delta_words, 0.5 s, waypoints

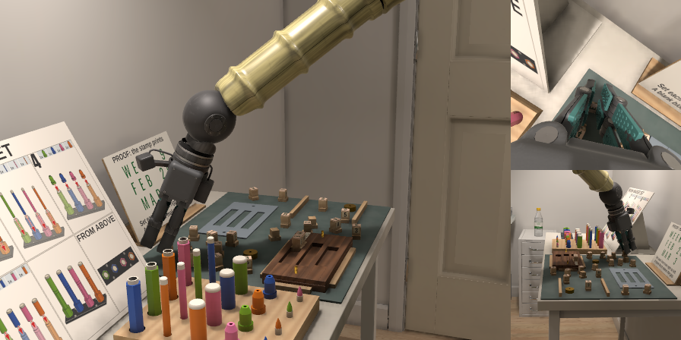R -176 405 1012, -42 91 1, 4 1 100, 14. Camera 1236, -1 27 96, 100 3 0

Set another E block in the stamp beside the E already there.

R right 58 up 50 near 6 ccw 19 close 2
